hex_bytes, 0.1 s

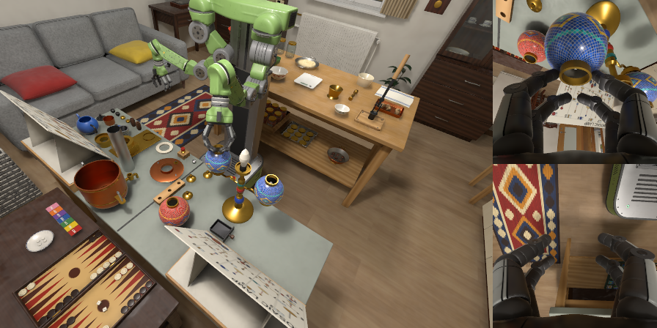R -491 824 1459, 0 100 0, 86 0 -51, 65, tips 18 -40 146, 18 40 146, -18 40 146, -18 -40 146. L -47 572 611, 0 87 -50, 100 0 1, 44, tips 18 30 147, 18 -30 147, -18 -12 142, -18 12 142. Base. Camera 883, 7 72 69, 100 -10 0

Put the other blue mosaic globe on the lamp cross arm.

8008008008008008007BD8008008008008008008008008008008008007FA7FD7D08008008009848008458008007C580080079081380086F813800800800
